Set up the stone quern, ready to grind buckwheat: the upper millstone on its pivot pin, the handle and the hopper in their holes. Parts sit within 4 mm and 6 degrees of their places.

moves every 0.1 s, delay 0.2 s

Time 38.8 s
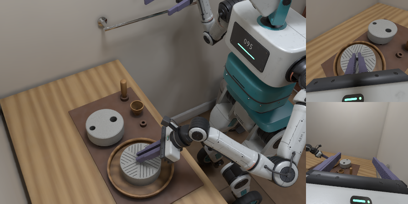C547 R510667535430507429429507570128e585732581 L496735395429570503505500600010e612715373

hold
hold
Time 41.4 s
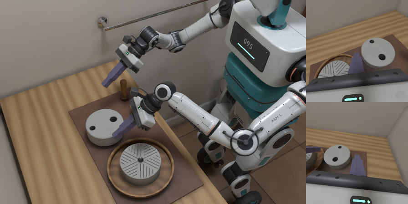C547 R458719465434563458449504586000e534721548 L474730414433572480471500596000e581701390

R496520490506503492500e487483489
R498510495e493491494
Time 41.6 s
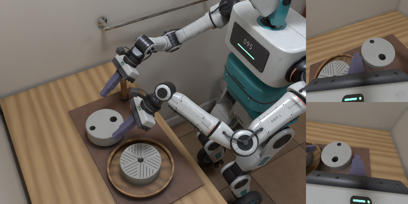C547 R456728460439573468454500589000e527714541 L474730414433572480471500596000e581701390

R500503498e498497499
hold
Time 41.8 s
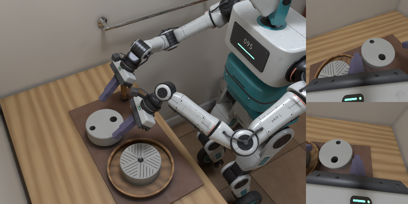C547 R456730459441575471455500589000e526712540 L474730414433572480471500596000e581701390

hold
hold
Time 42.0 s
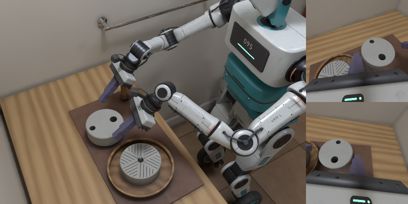C547 R456731459441576471455500589000e525712540 L474730414433572480471500596000e581701390

hold
R496506498e498497502 L496505499e499496498
R493512496e496494503 L492512498e497492498
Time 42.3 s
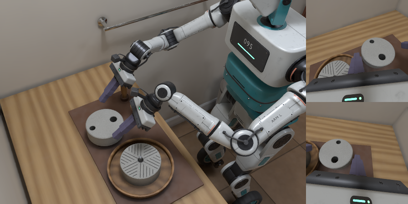C547 R456731459441575471455500589000e525712540 L474731414433572480471500596000e581701390

R491518495e498498500 L489518498e496493500
R491521493 L488521499e495494503
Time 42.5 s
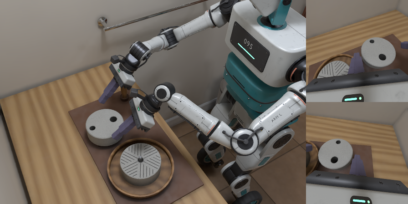C547 R455732458441575471455500589000e525711540 L473732414433572480471500596000e581700390

R492519492 L488518502
R495514491e499498494 L489512504
